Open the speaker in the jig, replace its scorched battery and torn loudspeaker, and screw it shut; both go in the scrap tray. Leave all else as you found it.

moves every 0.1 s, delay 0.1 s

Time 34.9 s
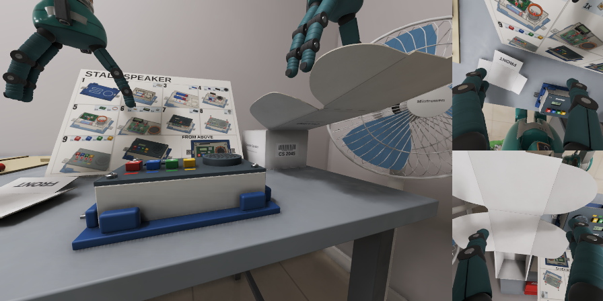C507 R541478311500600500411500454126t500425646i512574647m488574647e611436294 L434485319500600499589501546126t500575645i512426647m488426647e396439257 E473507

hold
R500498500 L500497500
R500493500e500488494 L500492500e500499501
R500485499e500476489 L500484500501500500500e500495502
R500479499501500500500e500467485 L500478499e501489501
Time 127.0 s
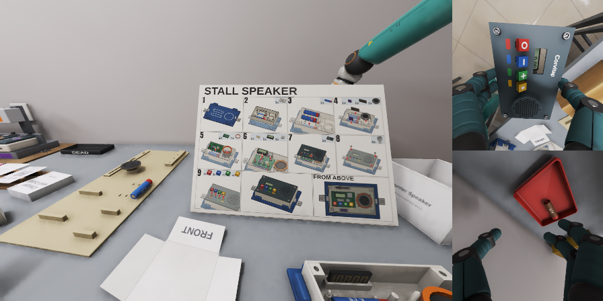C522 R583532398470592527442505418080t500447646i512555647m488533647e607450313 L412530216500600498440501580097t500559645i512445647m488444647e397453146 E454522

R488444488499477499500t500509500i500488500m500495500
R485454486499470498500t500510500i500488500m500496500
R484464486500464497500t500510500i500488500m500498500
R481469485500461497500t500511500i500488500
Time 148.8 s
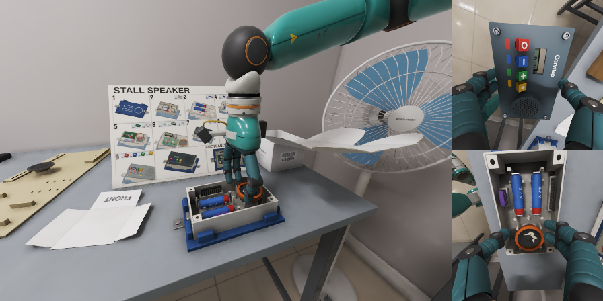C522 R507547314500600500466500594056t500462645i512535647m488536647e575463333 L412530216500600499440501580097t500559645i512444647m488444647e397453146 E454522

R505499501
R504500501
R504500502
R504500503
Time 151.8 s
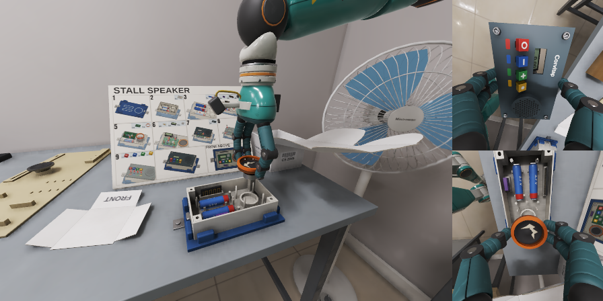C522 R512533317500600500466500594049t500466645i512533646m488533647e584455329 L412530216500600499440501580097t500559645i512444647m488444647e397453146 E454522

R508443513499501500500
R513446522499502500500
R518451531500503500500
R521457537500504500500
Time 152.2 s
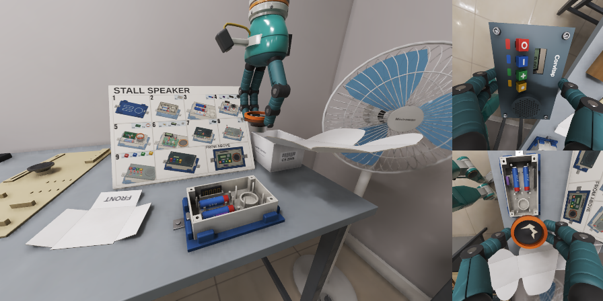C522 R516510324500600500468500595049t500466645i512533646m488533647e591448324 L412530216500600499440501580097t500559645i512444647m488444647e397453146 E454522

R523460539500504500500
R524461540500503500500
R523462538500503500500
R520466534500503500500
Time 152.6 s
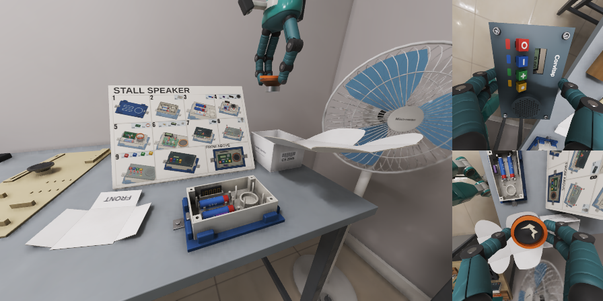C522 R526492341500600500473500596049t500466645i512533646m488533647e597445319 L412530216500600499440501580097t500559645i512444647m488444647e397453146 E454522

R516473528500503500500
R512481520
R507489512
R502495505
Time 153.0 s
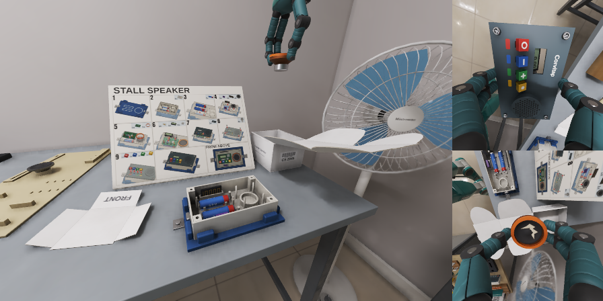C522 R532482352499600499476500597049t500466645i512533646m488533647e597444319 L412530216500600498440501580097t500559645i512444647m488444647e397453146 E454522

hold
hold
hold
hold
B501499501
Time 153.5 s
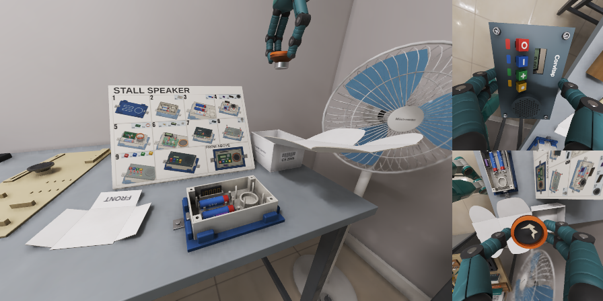C522 R532481353500600500476500597049t500466645i512533646m488533647e597444319 L412530216500600499440501580097t500559645i512444647m488444647e397453146 E454522

B502498502
B504497503
B505496504
B506495505
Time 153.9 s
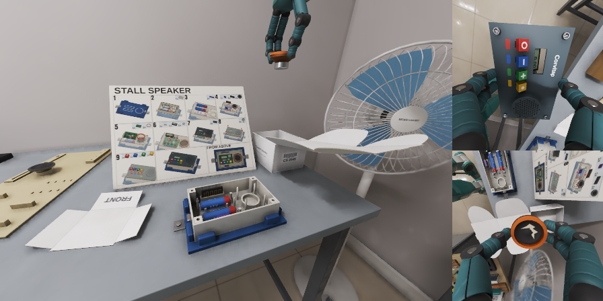C522 R532481353500600500476500597049t500466645i512533646m488533647e597444319 L412530216500600499440501580097t500559645i512444647m488444647e397453146 E454522

B507494505
B508494506
B508494506
B508494507
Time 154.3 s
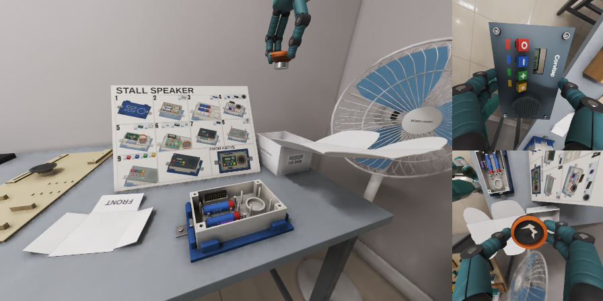C522 R532481353500600500476500597049t500466645i512533646m488533647e597444318 L412530216500600499440501580097t500559645i512444647m488444647e397453146 E454522

B508494507
B507494506
B507494506
B507494505
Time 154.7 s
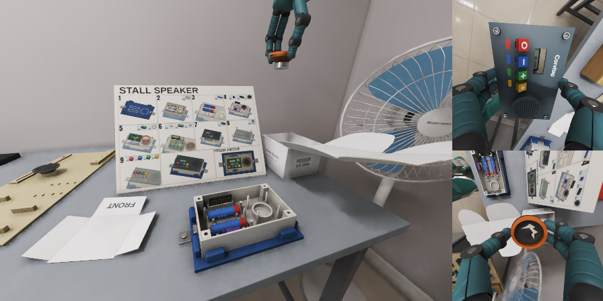C522 R532481353500600500476500597049t500466645i512533646m488533647e597444319 L412530216500600499440501580097t500559645i512444647m488444647e397453146 E454522

B506495505
B505496504
B504497503
hold
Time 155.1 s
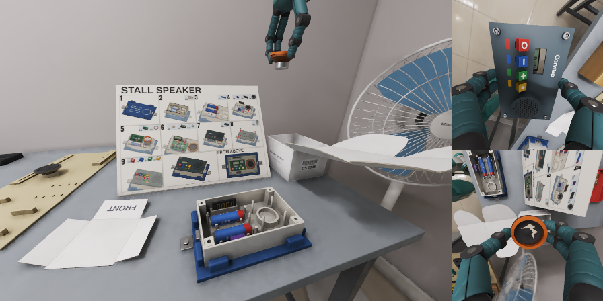C522 R532481353500600500476500597049t500466645i512533646m488533647e597444319 L412530216500600498440501580097t500559645i512444647m488444647e397453146 E454522

B501499501
hold
B501499502
B503498502
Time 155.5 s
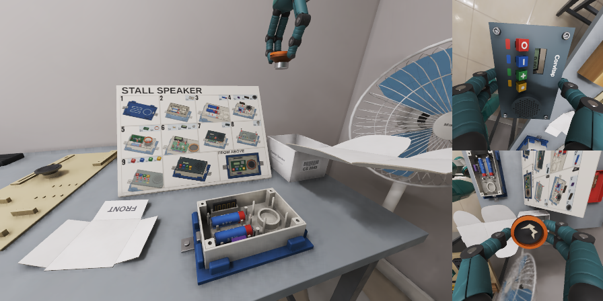C522 R532481353500600500476500597049t500466645i512533646m488533647e597444319 L412530216500600499440501580097t500559645i512444647m488444647e397453147 E454522

B504496503
B505495504
B506495505
B507495506
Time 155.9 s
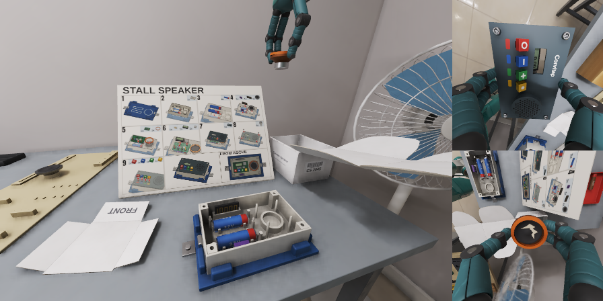C522 R532481353500600500476500597049t500466645i512533646m488533647e597444319 L412530216500600498440501580097t500559645i512444647m488444647e397453146 E454522

B508494506
B508494506
B508494506
B508493507
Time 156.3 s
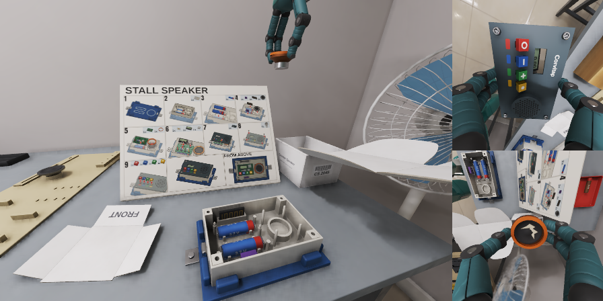C522 R532481353500600500476500597049t500466645i512533646m488533647e597444318 L412530216500600498440501580097t500559645i512444647m488444647e397453146 E454522

B508493507
B507494506
B506495505
B505496504
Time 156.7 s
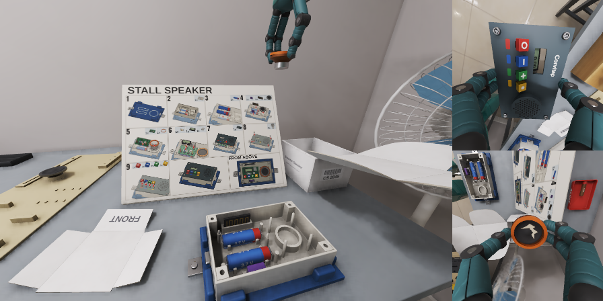C522 R532481353500600500476500597049t500466645i512533646m488533647e597444318 L412530216500600498440501580097t500559645i512444647m488444647e397453146 E454522

B505496504
B504497503
hold
hold
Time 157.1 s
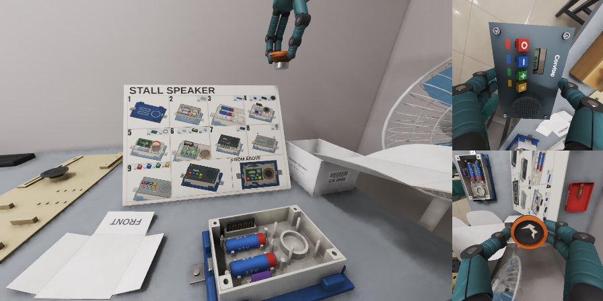C522 R532481353500600500476500597049t500466645i512533646m488533647e597444319 L412530216500600498440501580097t500559645i512444647m488444647e397453146 E454522

B501499501
B502498502
B503498503
B504497503
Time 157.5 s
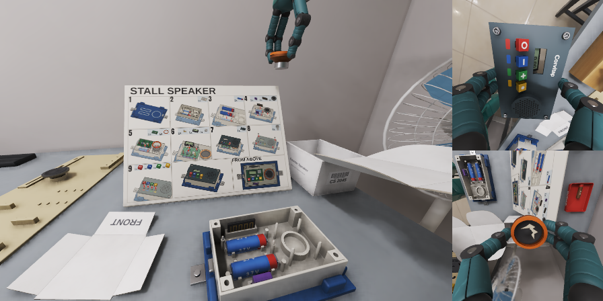C522 R532481353500600500476500597049t500466645i512533646m488533647e597444319 L412530216500600499440501580097t500559645i512444647m488444647e397453147 E454522

B505496504
Lt500453494m500533497 B506495505
B507494506
B508493506
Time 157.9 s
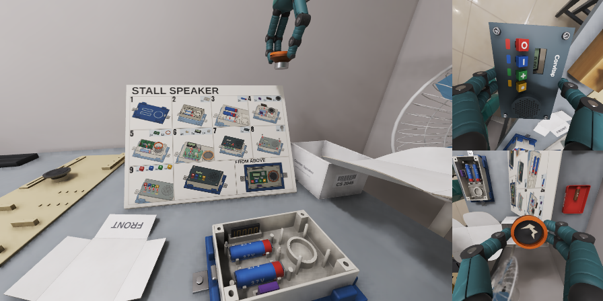C522 R532481353500600500476500597049t500466645i512533646m488533647e597444319 L412530216500600499440501580097t500558645i512444647m488444647e397453146 E454522

B508493506
B508494506
B508494507
B508494507
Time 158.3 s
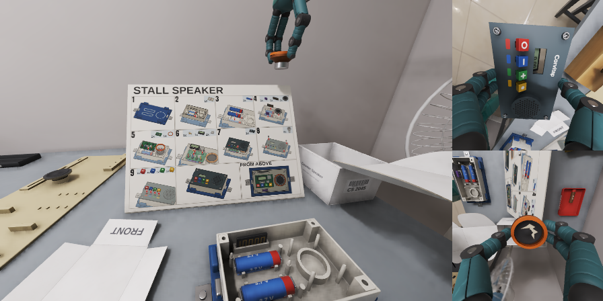C522 R532481353500600500476500597049t500466645i512533646m488533647e597444318 L412530216500600498440501580097t500558645i512444647m488444647e397453146 E454522

B507494506
B506495505
B505496504
Ri500486497 B504497503
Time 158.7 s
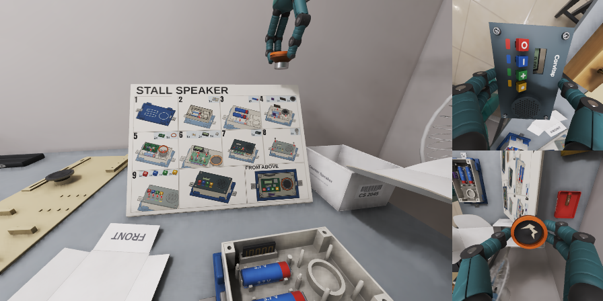C522 R532481353500600500476500597049t500466645i512533646m488533647e597444319 L412530216500600498440501580097t500558645i512444647m488444647e397453146 E454522

B503497502
hold
B501499501
B502499502
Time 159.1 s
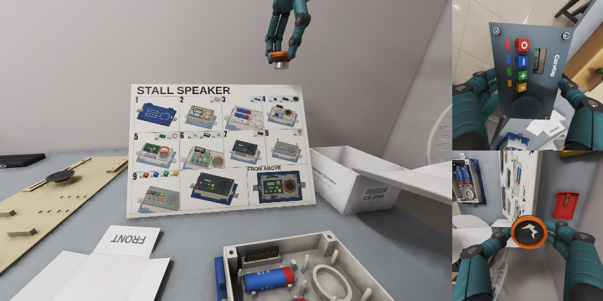C522 R532481353500600500476500597049t500466645i512533646m488533647e597444319 L412530216500600498440501580097t500558645i512444647m488444647e397453146 E454522

B504498503
B505496504
B506494505
B507494506
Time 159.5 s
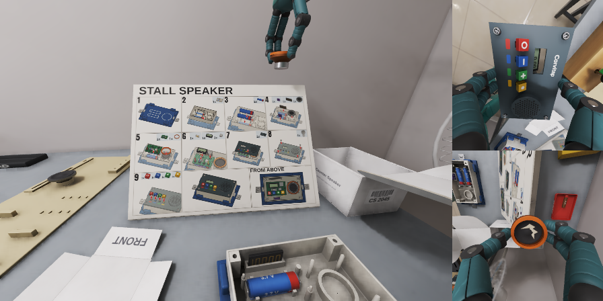C522 R532481353500600500476500597049t500466645i512533646m488533647e597444319 L412530216500600499440501580097t500558645i512444647m488444647e397453146 E454522

B507494506
B507495505
B506496504
B504497503
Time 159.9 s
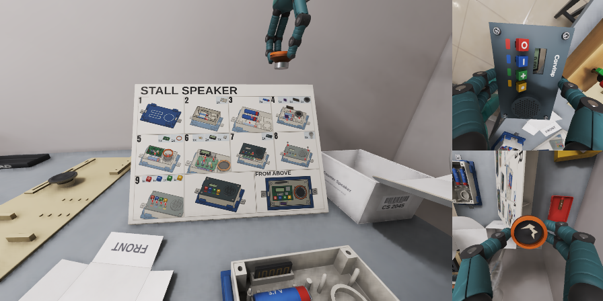C522 R532481353500600500476500597049t500466645i512533646m488533647e597444319 L412530216500600498440501580097t500558645i512444647m488444647e397453146 E454522

hold
hold
hold
hold
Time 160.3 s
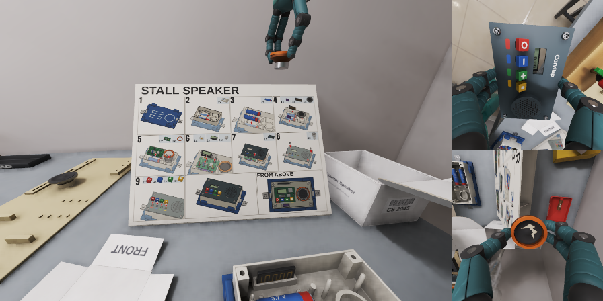C522 R532481353500600500476500597049t500466645i512533646m488533647e596444319 L412530216500600499440501580097t500558645i512444647m488444647e397453146 E454522

hold
hold
hold
hold
R502500508500501500500
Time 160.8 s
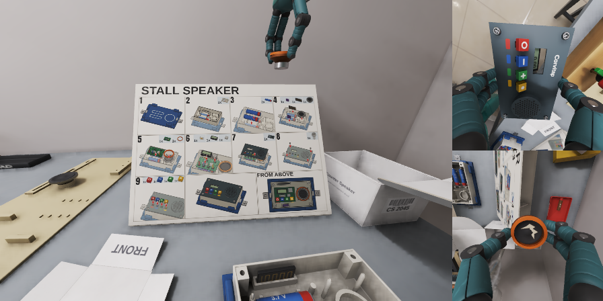C522 R532481353500600500476500597049t500466645i512533646m488533647e597444319 L412530216500600498440501580097t500558645i512444647m488444647e397453146 E454522

R505500518500502500500
R509500531500503500500
R513499540500504500500
R515502548500505500500
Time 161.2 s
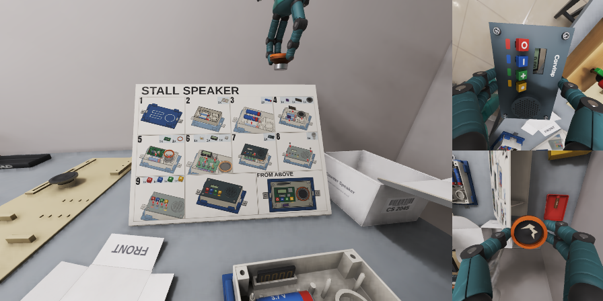C522 R534481360500600500479500598049t500466645i512533646m488533647e595445321 L412530216500600499440501580097t500558645i512444647m488444647e397453146 E454522

R515507552501505500500
R513519551501504499500
R510531545501504499500
R506543535
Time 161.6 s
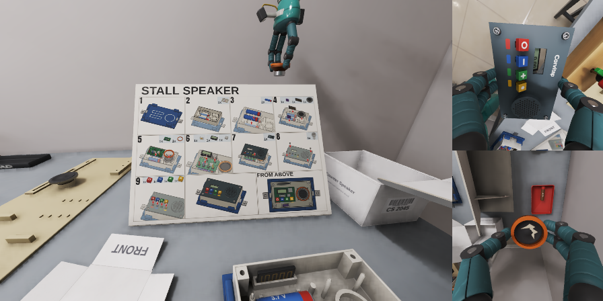C522 R540485381500600499485501599049t500466645i512533646m488533647e586448326 L412530216500600499440501580097t500558645i512444647m488444647e397453146 E454522

R503550525
R501555518
R499555514
R498551511e494515505
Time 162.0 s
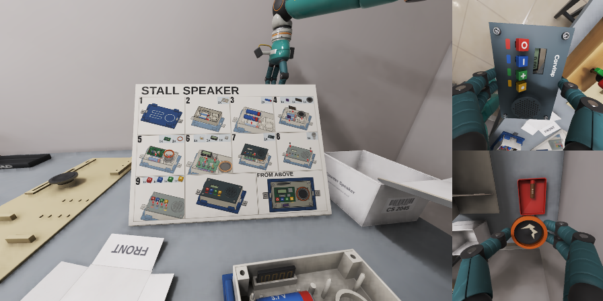C522 R542505393500600499487501599049t500466645i512533646m488533647e581455330 L412530216500600499440501580097t500558645i512444647m488444647e397453146 E454522

R498544509
R499532507501501500500
R500521504
R500510502
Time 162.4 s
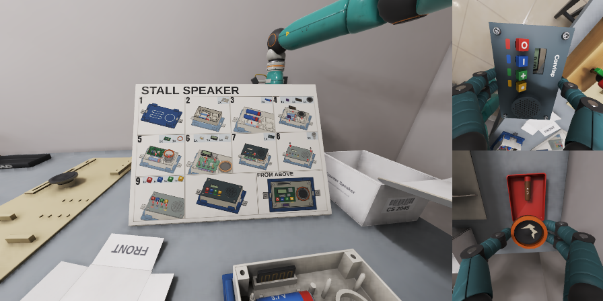C522 R541524397500600500487501599049t500466645i512533646m488533647e578461332 L412530216500600498440501580097t500558645i512444647m488444647e397453146 E454522

hold
R500500500
hold
R500501500
R500507499
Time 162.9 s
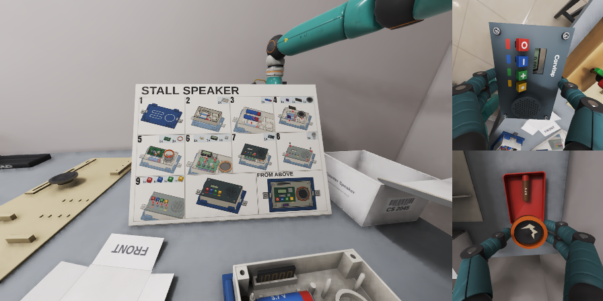C522 R541527397500600500488500599049t500466645i512533646m488533647e578462332 L412530216500600499440501580097t500558645i512444647m488444647e397453146 E454522

R500516499
R501528499
R501537499
R501539498
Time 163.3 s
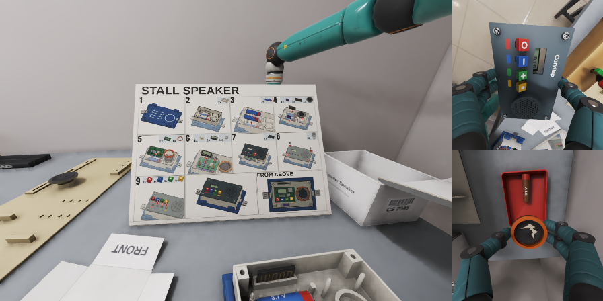C522 R541534397500600500488500599049t500466645i512533646m488533647e578465332 L412530216500600499440501580097t500558645i512444647m488444647e397453146 E454522

R500536498
R500528499501500500500
R500522500
R501516500
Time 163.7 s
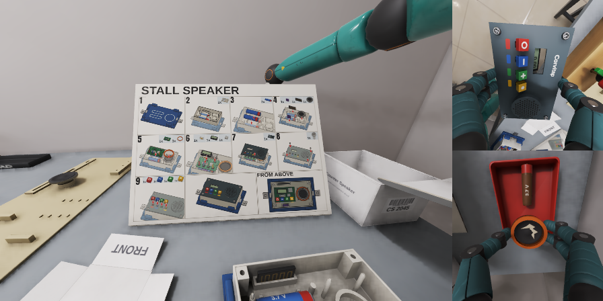C522 R541549396500600500488500599049t500466645i512533646m488533647e577471333 L412530216500600498440501580097t500558645i512444647m488444647e397453146 E454522

R500511500
R500505500
hold
hold
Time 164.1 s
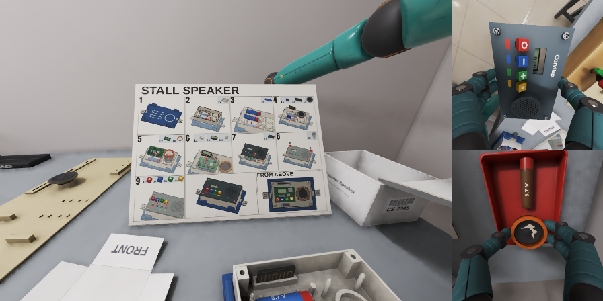C522 R541554396500600500488500599049t500466645i512533646m488533647e576474333 L412530216500600499440501580097t500558645i512444647m488444647e397453146 E454522

hold
R500500500
hold
R500501500
R500502500
R500502500
R500502500
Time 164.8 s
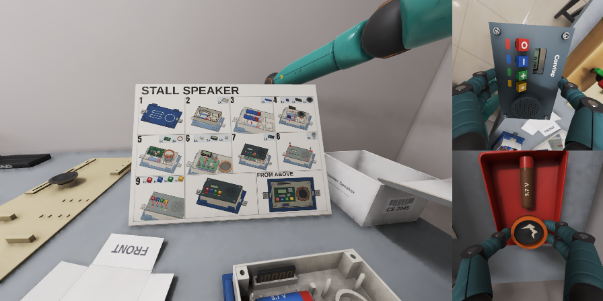C522 R541555396500600500488500599049t500466645i512533646m488533647e576474333 L412530216500600499440501580097t500558645i512444647m488444647e397453146 E454522

hold
hold
R500500500
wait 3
Rt500509498i500493498m500493499
Rt500500501i500499500m500499500
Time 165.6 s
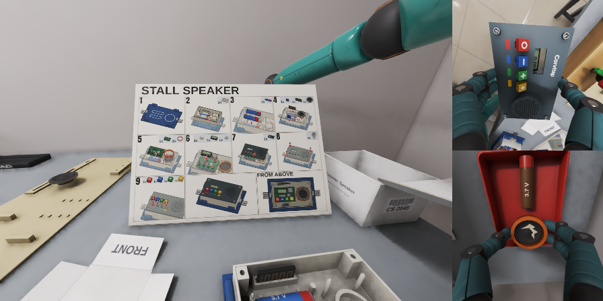C522 R541556396500600500488500599049t500466645i512533646m488533647e576474333 L412530216500600498440501580097t500558645i512444647m488444647e397453146 E454522

Rt500498500i500502500m500501500
Rt500498500i500503500m500503500
hold
hold
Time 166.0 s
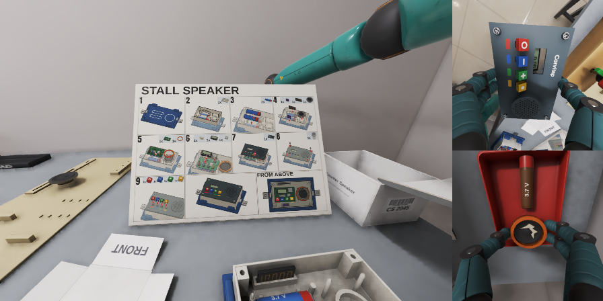C522 R541555396500600500488500599054t500463646i512535646m488534647e576474333 L412530216500600499440501580097t500558645i512444647m488444647e397453146 E454522

hold
R500498500
R500497500
R500497500
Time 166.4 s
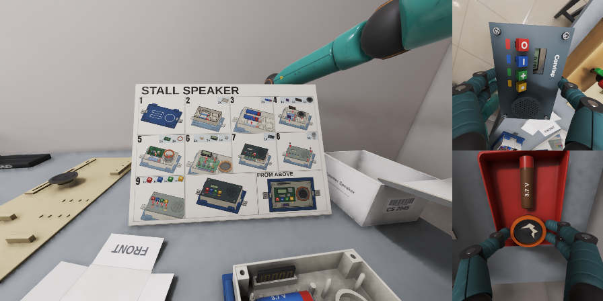C522 R541555396500600500488500599056t500463646i512536646m488536647e576474333 L412530216500600498440501580097t500558645i512444647m488444647e397453146 E454522

R500498500
hold
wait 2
Rt500505500i500495500m500495500
hold
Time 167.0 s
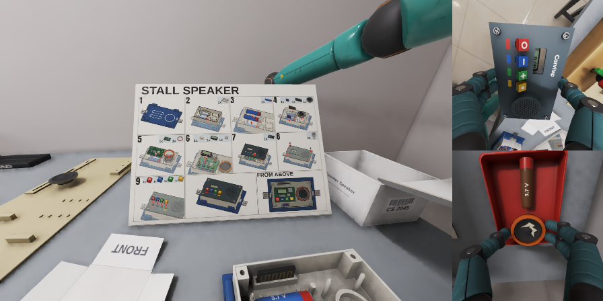C522 R541554396500600500488500599055t500463646i512536646m488536647e576474333 L412530216500600498440501580097t500558645i512444647m488444647e397453146 E454522

Rt500505500i500495500m500495500
Rt500503499i500499500m500498500
Rt500507498i500496499m500495499
Rt500512497i500492498m500492498
R500495500m500491498
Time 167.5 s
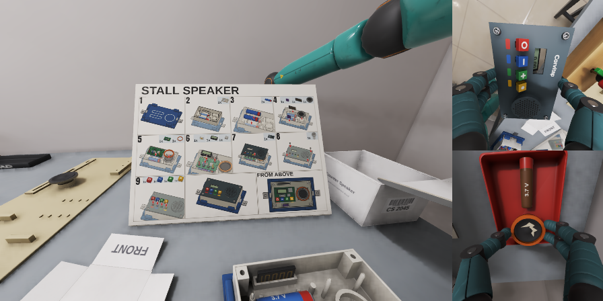C522 R541554396500600500488500599051t500465646i512534647m488534647e576474333 L412530216500600499440501580097t500558645i512444647m488444647e397453146 E454522

R500487500t500512498i500491499m500491498
R500475500i500492499
R500465499
R500454499
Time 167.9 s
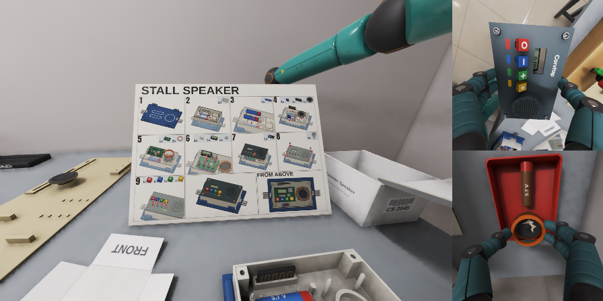C522 R541549396500600500488500599050t500466645i512533646m488533646e578471333 L412530216500600498440501580097t500558645i512444647m488444647e397453146 E454522

R500446499
R500442499499500500500
R499440498
R495441494e498476497
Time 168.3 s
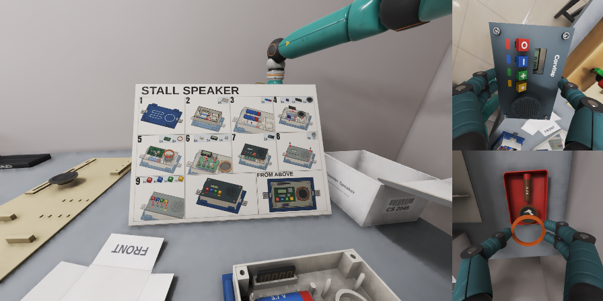C522 R541527396500600501488499599050t500466645i512533646m488533646e580462331 L412530216500600499440501580097t500558645i512444647m488444647e397453146 E454522

R491443488
R484448480
R477454472499501500500
R474460468
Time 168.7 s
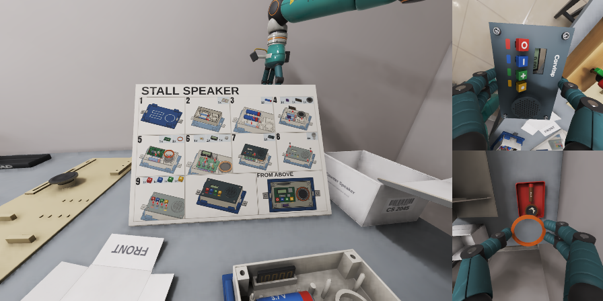C522 R537502391500600501488499599050t500466645i512533646m488533646e580453330 L412530216500600498440501580097t500558645i512444647m488444647e397453147 E454522

R475465469499501500500
R480473475
R485481482
R491490489
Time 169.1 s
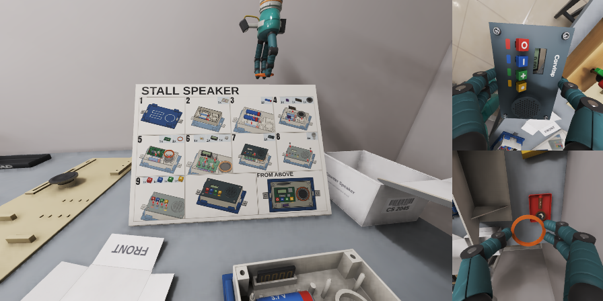C522 R527487379500600500490500599050t500466645i512533646m488533646e580448329 L412530216500600498440501580097t500558645i512444647m488444647e397453147 E454522

R496496496
hold
R500500500
hold
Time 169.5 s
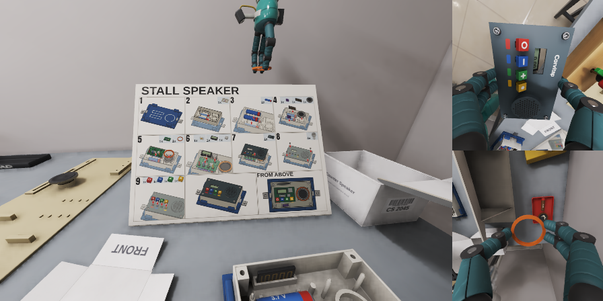C522 R525484376500600500490500599050t500466645i512533646m488533646e579447329 L412530216500600498440501580097t500558645i512444647m488444647e397453146 E454522

hold
B501502502
B503505504
B504507505
B504508505
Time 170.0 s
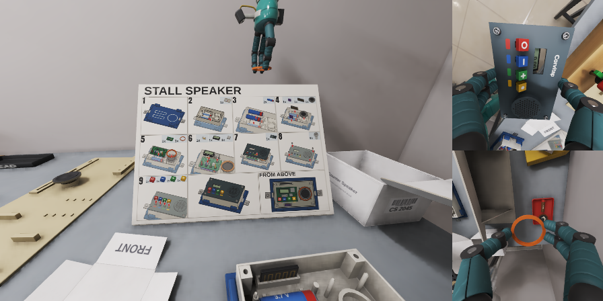C522 R525484376500600500490500599050t500466645i512533646m488533646e580448329 L412530216500600498440501580097t500558645i512444647m488444647e397453147 E454522

B504508506
B504507506
B504506505
B503505504
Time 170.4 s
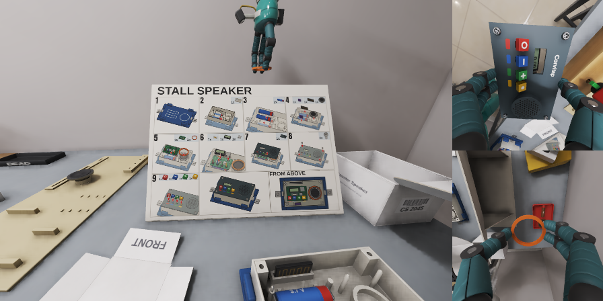C522 R525484376500600500490500599050t500466645i512533646m488533646e580448329 L412530216500600499440501580097t500558645i512444647m488444647e397453147 E454522

hold
hold
hold
hold
